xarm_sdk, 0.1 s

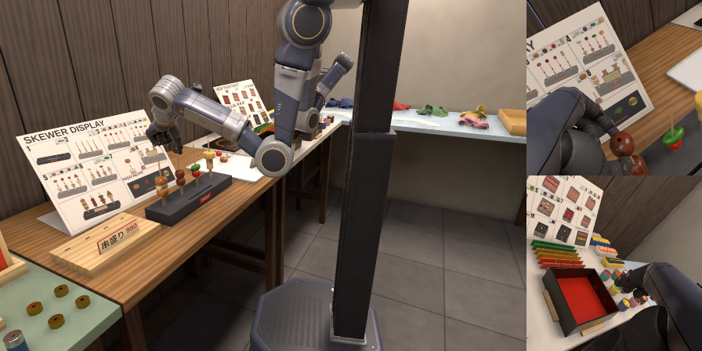R 41 -560 253, 15 -31 -94, 40 -85 34, 96, tips 15 -12 123, 21 106 124, 4 106 125, -13 107 122, -28 104 102. L 463 95 195, -13 -29 -95, -84 53 -5, 13, tips 15 -27 124, 15 -65 125, 7 -44 66, -10 -42 59, -21 -41 53. Base. Camera 40 967 497, 16 -91 -39, -99 -17 -1
right.set_servo_cartesian([40.8, -559.8, 253.2, 160.0, -0.1, 25.0])
right.set_gripper_position(850)
right.move_thumb(15.0, -12.1, 123.1)
right.move_index(21.1, 105.7, 124.2)
right.move_middle(4.0, 106.3, 125.3)
right.move_ring(-12.5, 106.7, 121.6)
right.move_little(-28.1, 104.4, 102.2)
left.set_servo_cartesian([462.6, 95.5, 194.6, -176.7, -18.4, -123.4])
left.set_gripper_position(111)
left.move_thumb(15.3, -26.9, 124.1)
left.move_index(15.0, -64.5, 125.4)
left.move_middle(6.8, -44.4, 65.8)
left.move_ring(-10.0, -41.7, 58.6)
left.move_little(-21.5, -40.8, 53.2)
base.move(0.0, 0.0, 0.0)

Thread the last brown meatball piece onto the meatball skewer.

right.set_servo_cartesian([40.9, -559.8, 253.2, 159.9, -0.1, 25.0])
right.move_thumb(14.9, -12.0, 123.1)
left.set_servo_cartesian([462.8, 95.6, 181.2, -176.7, -18.4, -123.3])
left.set_gripper_position(0)
left.move_thumb(15.4, -31.5, 123.2)
left.move_index(15.1, -59.9, 124.3)
left.move_middle(6.8, -44.3, 65.7)
left.move_ring(-10.1, -41.8, 58.4)
left.move_little(-21.2, -40.8, 52.8)
base.move(-0.1, 0.0, 0.0)
